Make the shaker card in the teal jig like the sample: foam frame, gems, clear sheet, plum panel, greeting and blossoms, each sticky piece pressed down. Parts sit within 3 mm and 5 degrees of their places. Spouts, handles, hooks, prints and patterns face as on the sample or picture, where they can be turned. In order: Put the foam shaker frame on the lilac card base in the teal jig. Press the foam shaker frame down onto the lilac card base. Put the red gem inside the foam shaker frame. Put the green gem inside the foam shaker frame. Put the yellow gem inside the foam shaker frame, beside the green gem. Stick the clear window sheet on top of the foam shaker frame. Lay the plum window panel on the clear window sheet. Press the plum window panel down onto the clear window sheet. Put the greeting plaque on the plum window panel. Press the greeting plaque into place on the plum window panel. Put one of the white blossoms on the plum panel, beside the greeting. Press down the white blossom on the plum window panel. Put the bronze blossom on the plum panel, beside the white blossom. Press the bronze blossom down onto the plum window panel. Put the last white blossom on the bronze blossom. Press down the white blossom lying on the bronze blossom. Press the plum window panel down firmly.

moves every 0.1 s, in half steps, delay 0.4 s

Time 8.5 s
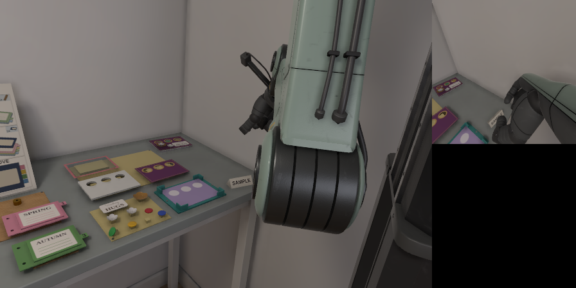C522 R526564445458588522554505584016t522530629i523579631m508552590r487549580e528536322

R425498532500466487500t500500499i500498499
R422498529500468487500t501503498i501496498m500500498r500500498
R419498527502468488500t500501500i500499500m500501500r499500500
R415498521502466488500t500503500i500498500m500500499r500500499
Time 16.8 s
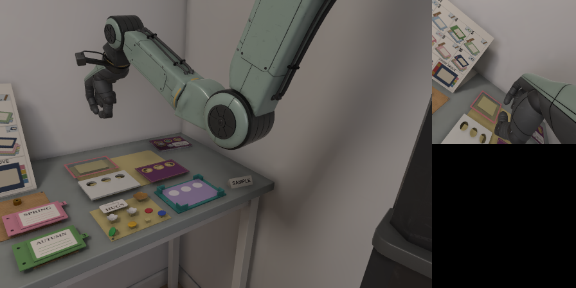C522 R427564450499600502435497576009t522536628i524577630m508552590r487549580e513536377

R479500475500494500500 B498500474
R482500475500494500500 B497500471
R480498474499494502500 B496500469
R477498474499494502500 B495500468
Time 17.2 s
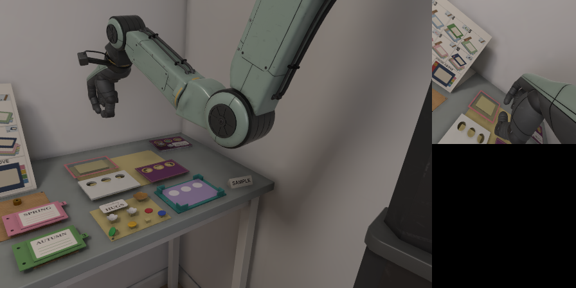C522 R427564452499600503435497576009t522536628i524577630m508552590r487549580e513536378

R477500474500494500500 B495500466
R479500475500494500500 B495499464
R481500476500494500500 B495499465
R482500478500496500500 B496499466
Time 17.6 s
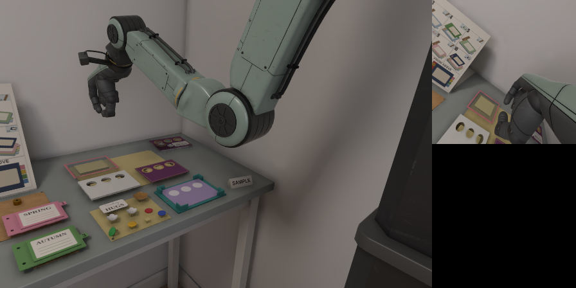C522 R427564452499600502436497576009t522536628i524577630m508552590r487549580e514536379

R484500479500496500500 B496499469
R484500479499494502500 B497499474
R484498479499494502500 B499499480
R484498482500496500500 B501499490
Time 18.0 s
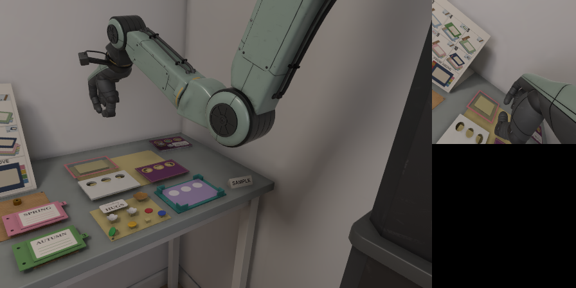C522 R428564453499600503436497577009t522536628i524577630m508552590r487549580e514536380

R475500480500494500500 B502499500
R467502481500494500500 B500499502
R468500492500496500500 B496499502
R479498506 B493499501
